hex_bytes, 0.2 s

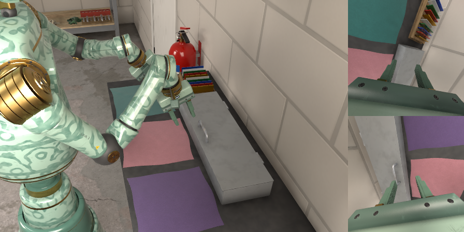R 37 686 930, 32 94 11, -88 34 -32, 50. L -49 685 1172, 60 77 22, 72 -64 27, 50. Base. Camera 861, 0 59 81, 100 0 0

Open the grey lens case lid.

8008008008008008008B18008008008008008008C99388CA794
